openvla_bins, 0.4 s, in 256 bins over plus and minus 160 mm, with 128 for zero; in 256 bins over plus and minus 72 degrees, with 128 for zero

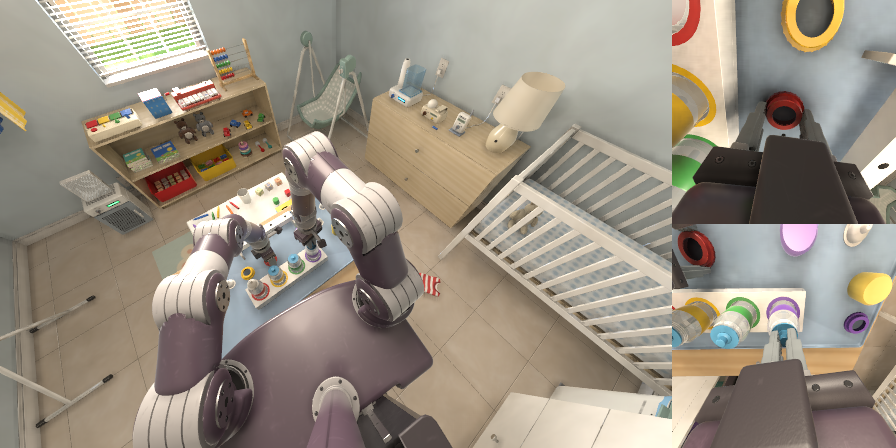R -99 75 880, 0 53 85, 66 -64 39, 11. L -289 149 980, 0 52 85, -62 -67 41, 50. Base. Camera 940, 0 -53 -85

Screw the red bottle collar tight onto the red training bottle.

128 128 128 128 128 128 24 127 130 131 128 128 128 135 128 128 128
